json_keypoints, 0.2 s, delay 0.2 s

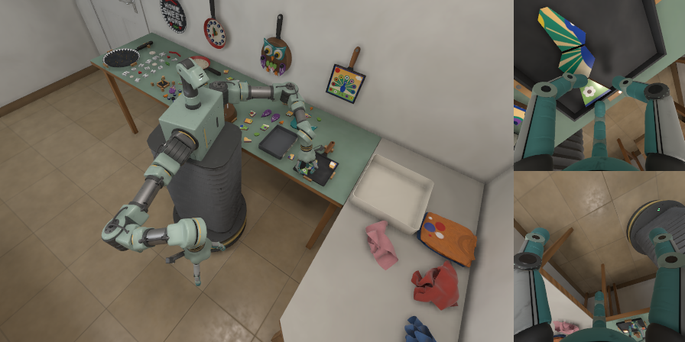R 312 -539 204, 0 0 -100, -31 95 0, 142, tips 0 -82 147, 71 41 147, -71 41 147. L 584 140 32, 24 -10 -97, 91 -32 26, 43, tips 0 30 146, 27 -12 146, -26 -14 146. Base. Camera 551 -760 1128, -16 58 -80, 94 33 5
{"right": {"points": [311.5, -539.6, 323.9, 336.8, -616.2, 203.6, 286.3, -462.2, 204.2], "thumb": [0.0, -81.8, 146.7], "index": [70.7, 40.8, 146.7], "middle": [-70.7, 40.8, 146.7]}, "left": {"points": [555.0, 151.6, 147.3, 612.9, 129.6, 39.8, 555.4, 150.0, 23.2], "thumb": [0.0, 29.5, 146.2], "index": [26.8, -12.1, 146.0], "middle": [-26.2, -14.0, 146.3]}, "base": [0.0, 0.0, 0.000]}

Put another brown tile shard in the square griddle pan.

{"right": {"points": [311.5, -539.4, 324.0, 336.8, -616.0, 203.7, 286.3, -461.9, 204.3], "index": [70.7, 40.8, 146.8], "middle": [-70.7, 40.8, 146.8]}, "left": {"points": [553.7, 153.7, 179.4, 612.4, 130.2, 72.0, 551.5, 153.0, 54.8], "thumb": [0.0, 30.9, 146.4], "index": [27.0, -16.1, 147.0], "middle": [-26.8, -16.2, 147.0]}}
